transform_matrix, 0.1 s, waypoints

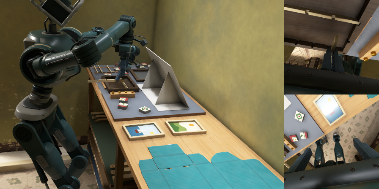R 398 -125 1175, 0 0 -100, 0 -100 0, 110. L 318 346 953, -43 -14 -89, 30 -95 0, 5. Base. Camera 508 -1411 1590, -1 92 -38, 100 5 8
right matrix: 1.000 -0.002 0.000 0.398 -0.002 -1.000 0.002 -0.125 0.000 -0.002 -1.000 1.175; gripper: 0.110
left matrix: 0.849 0.299 -0.435 0.318 0.266 -0.954 -0.137 0.346 -0.456 0.001 -0.890 0.953; gripper: 0.005
base: 0.000 0.000 0.000

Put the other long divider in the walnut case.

right matrix: 1.000 -0.002 0.001 0.398 -0.002 -1.000 0.001 -0.124 0.001 -0.001 -1.000 1.175
left matrix: 0.466 0.853 -0.237 0.297 0.758 -0.523 -0.390 0.403 -0.456 0.002 -0.890 0.945; gripper: 0.000
